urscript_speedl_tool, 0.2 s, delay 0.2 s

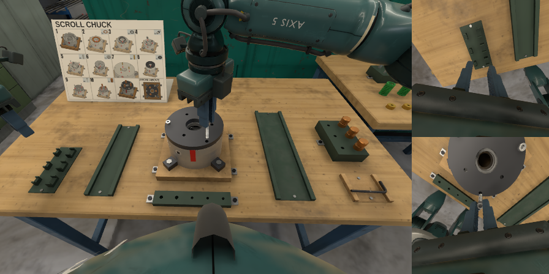R 2 272 309, 0 100 -1, 61 0 79, 11. L -432 304 312, 0 100 1, 86 1 -52, 29. Base. Head 2 47. Camera 1331, 0 73 68, 100 0 0

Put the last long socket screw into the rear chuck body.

speedl(in_tool([-0.002, 0.000, 0.002, 0.00, 0.00, 0.00]), a=5) # right
rq_move(255) # right
speedl(in_tool([0.000, 0.000, 0.000, 0.00, 0.00, 0.00]), a=5) # left
rq_move(188) # left
set_base([0.000, 0.000, 0.00])
set_head([0.00, 0.00])
